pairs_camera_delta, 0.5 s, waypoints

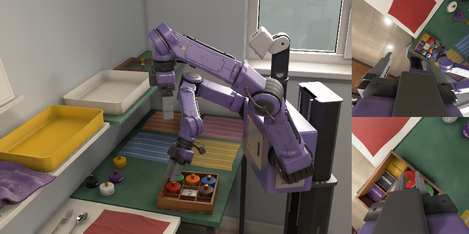R -18 228 1568, -38 92 9, -59 -31 75, 28. L -28 -26 1225, 3 91 41, -11 -41 91, 94. Base. Camera 1709, -3 -91 -41

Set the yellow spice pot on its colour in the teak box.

R: position x=-118 y=-60 z=+137 rotation rx=-0.8 ry=+18.7 rz=+12.6 grip=+3 | L: position x=+0 y=+0 z=+1 | base forward=+0 left=+0 turn_left=+0.0
